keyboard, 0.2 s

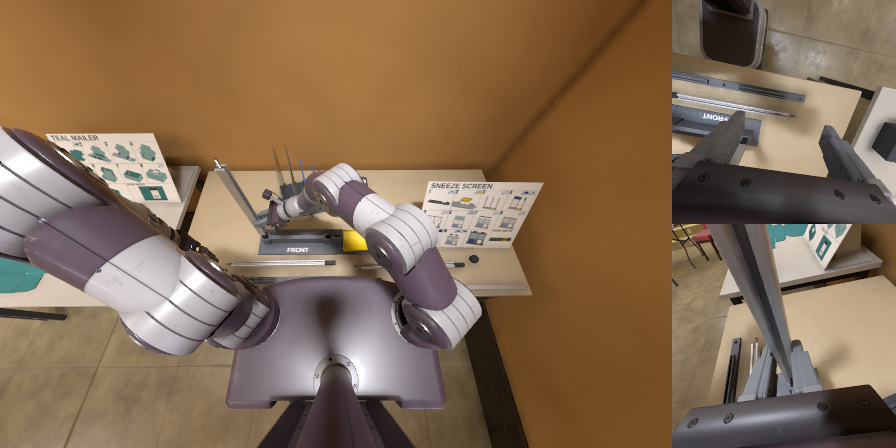R -282 717 395, -85 52 0, 0 0 100, 22. L -392 606 197, 1 100 -4, -100 1 -2, 94. Base. Head 0 62. Camera 1655, 0 88 47, 100 0 0

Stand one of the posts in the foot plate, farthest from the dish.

R> f6 x22
